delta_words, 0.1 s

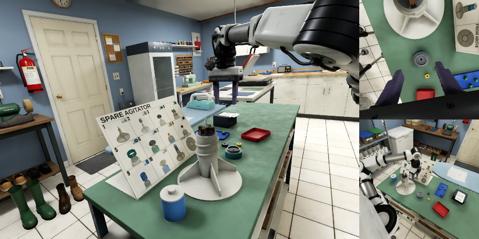R 160 139 659, -1 100 0, -81 -1 59, 57. Base. Camera 403, -3 29 96, 100 9 0

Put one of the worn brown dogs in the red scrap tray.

R left 41 up 7 near 47 ccw 1 close 16 B500500500
